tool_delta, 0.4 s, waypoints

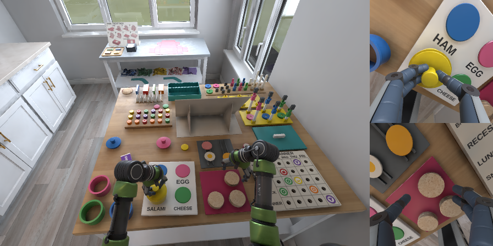R 235 747 409, 0 100 0, 85 0 -52, 82, tips 0 -50 146, 12 49 147, -12 49 147. L -128 751 334, 0 100 0, 84 -1 55, 13, tips 0 15 143, 12 -14 145, -12 -17 145. Base. Camera 1691, 0 71 71, 100 0 0

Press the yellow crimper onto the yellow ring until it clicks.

R500500501500500500501i500500500m500500500 L498498495500500500487t500484493i500511496m500517495 B500499500
